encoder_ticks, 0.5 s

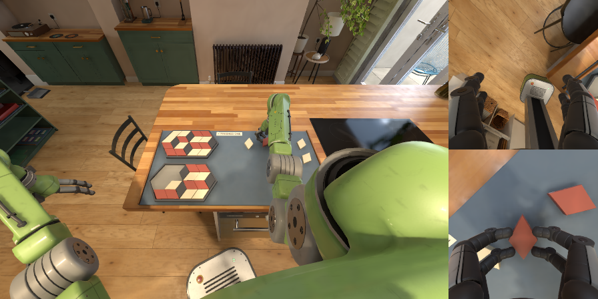R joints 32 16 49 37 135 127 -107, 523 -477 34, 0 0 -100, -87 -50 0, 28, tips 18 -22 130, 18 21 130, -18 20 131, -18 -21 131. L joints 23 0 81 35 68 -157 151, 508 380 154, 0 0 -100, 29 -96 0, 126, tips 18 74 147, 18 -74 147, -18 -74 147, -18 74 147. Torso joints 805. Base. Head -25 53. Camera 102 -32 714, 55 -25 -80, -42 -91 0
2416,2233,2601,2467,3585,3491,828,28,18,-22,130,18,21,130,-18,20,131,-18,-21,131,2314,2052,2972,2441,2818,265,3770,126,18,74,147,18,-74,147,-18,-74,147,-18,74,147,805,0,0,2048,1767,2646

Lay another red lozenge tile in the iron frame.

2298,2091,2720,2572,3481,3641,1042,12,18,-19,128,18,12,127,-18,12,126,-18,-11,126,2314,2052,2972,2441,2818,265,3770,126,18,74,147,18,-74,147,-18,-74,147,-18,74,147,805,0,0,2048,1767,2646
